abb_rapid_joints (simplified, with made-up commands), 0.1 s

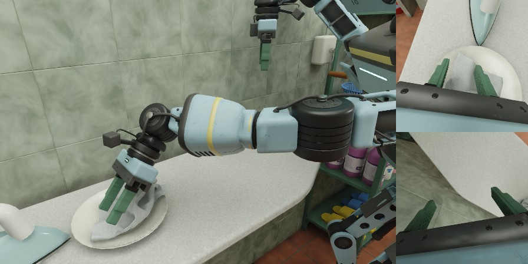R joints 165 9 -116 84 -40 84 -119, 458 -19 1172, 0 0 -100, 0 100 0, 110. L joints 110 23 -88 37 45 -71 -115, 769 422 941, 41 54 -73, 70 -70 -13, 50. Torso joints 415. Camera 504 785 1287, 18 -90 -40, -98 -19 -3
T_ROB_R: MoveAbsJ [164.6,9.2,-116.0,84.4,-40.4,83.9,-119.2], v10, fine, tool0;
T_ROB_R: g_MoveTo 110.0;
T_ROB_L: MoveAbsJ [110.0,22.9,-87.6,36.9,45.1,-71.2,-115.2], v10, fine, tool0;
T_ROB_L: g_MoveTo 49.7;
Set_torso [415.3];

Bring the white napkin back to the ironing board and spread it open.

T_ROB_L: MoveAbsJ [108.6,22.4,-88.7,35.2,42.7,-69.1,-113.7], v150, fine, tool0;
